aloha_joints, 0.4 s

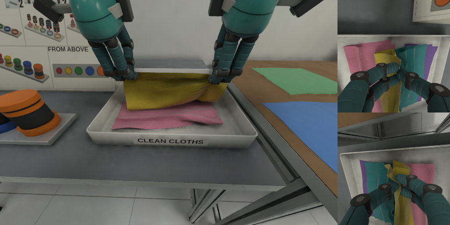R joints 86 53 -66 127 63 -95 -85, 437 -104 105, 35 -2 -94, -93 6 -35, 0, tips 0 0 144, 12 10 147, -12 16 144. L joints 95 55 -77 126 -115 83 91, 440 90 98, 35 -3 -94, 94 -7 35, 0, tips 0 14 143, 12 1 143, -12 4 144. Torso joints 447. Base. Head 0 40. Camera 190 0 198, 77 0 -64, 0 -100 0
[1.658, 0.958, -1.348, 2.204, -2.001, 1.445, 1.581, 0.00, 0.000, 0.014, 0.143, 0.012, 0.001, 0.143, -0.012, 0.004, 0.144, 1.507, 0.920, -1.153, 2.221, 1.100, -1.651, -1.492, 0.00, 0.000, 0.000, 0.144, 0.012, 0.010, 0.147, -0.012, 0.016, 0.144, 0.447, 0.000, 0.000, 0.000, 0.001, 0.699]

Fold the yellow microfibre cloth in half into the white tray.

[1.643, 0.945, -1.362, 2.223, -2.030, 1.456, 1.612, 0.00, 0.000, 0.008, 0.140, 0.012, 0.003, 0.141, -0.012, 0.011, 0.140, 1.489, 0.917, -1.164, 2.235, 1.075, -1.644, -1.476, 0.00, 0.000, 0.011, 0.138, 0.012, -0.003, 0.141, -0.012, 0.013, 0.143, 0.447, 0.000, 0.000, 0.000, 0.001, 0.699]
